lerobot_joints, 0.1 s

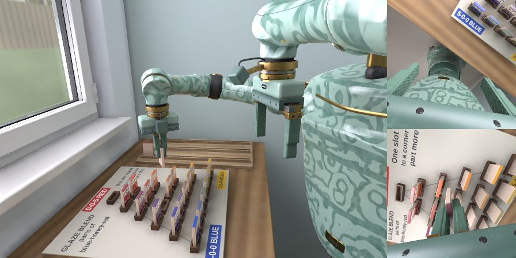R joints 109 62 -85 102 -128 123 83, 506 -346 145, 0 -1 -100, -100 -8 0, 7. L joints 140 11 -86 109 -86 107 -120, 328 -14 275, 0 0 -100, -7 -100 0, 110. Torso joints 230. Base. Camera 611 428 466, -25 -92 -31, -96 28 -4
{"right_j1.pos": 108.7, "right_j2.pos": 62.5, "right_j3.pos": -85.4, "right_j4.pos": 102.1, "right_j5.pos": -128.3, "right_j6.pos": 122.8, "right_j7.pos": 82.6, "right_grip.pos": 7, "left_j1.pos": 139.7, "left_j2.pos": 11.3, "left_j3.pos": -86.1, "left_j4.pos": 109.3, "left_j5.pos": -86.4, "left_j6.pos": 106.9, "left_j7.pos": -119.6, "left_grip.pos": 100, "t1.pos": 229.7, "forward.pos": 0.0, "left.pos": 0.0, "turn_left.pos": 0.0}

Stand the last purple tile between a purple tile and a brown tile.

{"right_j1.pos": 107.7, "right_j2.pos": 56.1, "right_j3.pos": -84.8, "right_j4.pos": 102.2, "right_j5.pos": -128.0, "right_j6.pos": 122.2, "right_j7.pos": 98.5, "right_grip.pos": 0, "left_j1.pos": 139.6, "left_j2.pos": 11.3, "left_j3.pos": -86.1, "left_j4.pos": 109.4, "left_j5.pos": -86.4, "left_j6.pos": 106.8, "left_j7.pos": -119.6, "left_grip.pos": 100, "t1.pos": 229.9, "forward.pos": 0.0, "left.pos": 0.1, "turn_left.pos": 0.0}
